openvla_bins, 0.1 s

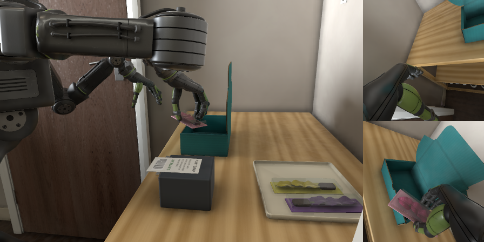R 22 -17 856, 4 96 27, 89 -16 43, 42, tips 15 17 124, 21 74 125, 4 74 125, -12 73 122, -28 71 109. L -147 -73 1189, 3 96 28, -90 15 -41, 96, tips 15 12 123, 21 -106 124, 4 -106 125, -13 -107 122, -28 -104 102. Base. Camera 347, -3 -96 -28

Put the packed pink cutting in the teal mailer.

131 127 134 129 142 131 74 128 128 128 128 128 128 128 128 128 128 128 128 128 128 128 128 128 128 128 128 128 255 128 128 128 128 128 128 128 128 128 128 128 128 128 128 128 128 128 128
